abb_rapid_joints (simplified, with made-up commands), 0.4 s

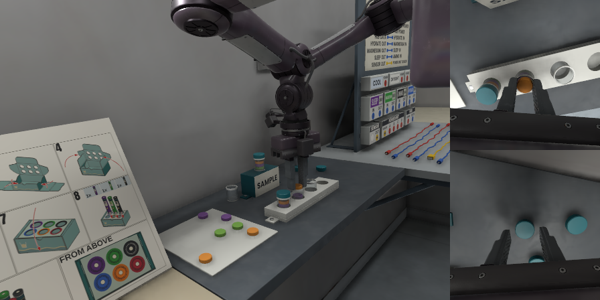R joints 89 35 -117 77 -63 5 117, 543 -237 38, 0 0 -100, 28 -96 0, 42. L joints 87 10 -110 96 -70 -5 157, 395 -10 57, 0 1 -100, -32 -95 0, 23. Torso joints 783. Base. Camera -10 601 324, 71 -67 -23, -70 -71 -9
T_ROB_R: MoveAbsJ [89.0,34.9,-116.7,76.6,-63.1,5.2,117.0], v10, fine, tool0;
T_ROB_R: g_MoveTo 42.4;
T_ROB_L: MoveAbsJ [87.0,9.5,-110.0,96.2,-70.1,-5.3,157.4], v10, fine, tool0;
T_ROB_L: g_MoveTo 22.8;
Set_torso [783.5];
Set_base [0.0,0.0,0.0];

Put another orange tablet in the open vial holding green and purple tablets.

T_ROB_L: MoveAbsJ [86.9,9.6,-110.0,96.3,-70.1,-5.4,157.4], v10, fine, tool0;
T_ROB_L: g_MoveTo 37.8;
Set_base [0.0,-0.1,0.0];
